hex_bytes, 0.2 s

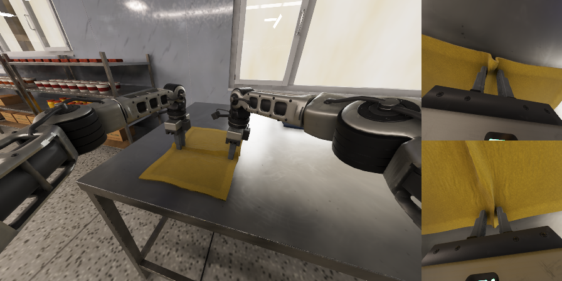R 79 310 436, -8 100 3, 30 0 95, 23. L -125 310 502, 0 100 0, 30 0 95, 24. Base. Head 10 30. Camera 326, 0 50 87, 100 0 0

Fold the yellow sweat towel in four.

8008008008087FD801CA07FD7F98007F97FE800C9A800800800800800
